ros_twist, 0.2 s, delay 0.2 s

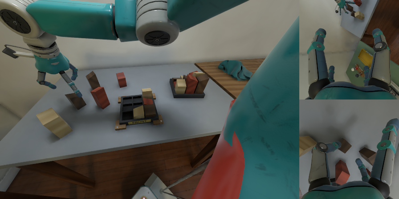R 606 -63 138, 35 6 -93, 18 -98 0, 55, tips 0 -34 123, 94 0 110, 0 34 123, -96 0 108. L 264 404 393, 65 -55 -52, -75 -55 -36, 126, tips 0 73 123, 73 0 123, 0 -73 123, -73 0 123. Base. Head -46 43. Camera 134 -59 352, 51 -53 -68, -72 -70 0

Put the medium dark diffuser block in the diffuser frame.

right_twist: {linear: {x: 0.000, y: 0.000, z: -0.039}, angular: {x: 0.01, y: 0.02, z: 0.00}}
right_gripper: {position: 0.055}
right_thumb: {thumb_x: 0.000, thumb_y: 0.000, thumb_z: 0.000}
right_index: {index_x: 0.000, index_y: 0.000, index_z: 0.000}
right_middle: {middle_x: 0.000, middle_y: 0.000, middle_z: 0.000}
right_ring: {ring_x: 0.000, ring_y: 0.000, ring_z: 0.000}
left_twist: {linear: {x: 0.000, y: 0.000, z: 0.000}, angular: {x: 0.00, y: 0.00, z: 0.00}}
left_gripper: {position: 0.126}
left_thumb: {thumb_x: 0.000, thumb_y: 0.000, thumb_z: 0.000}
left_index: {index_x: 0.000, index_y: 0.000, index_z: 0.000}
left_middle: {middle_x: 0.000, middle_y: 0.000, middle_z: 0.000}
left_ring: {ring_x: 0.000, ring_y: 0.000, ring_z: 0.000}
cmd_vel: {linear: {x: 0.000, y: 0.000}, angular: {z: 0.00}}
head: {pan: 0.00, tilt: 0.00}
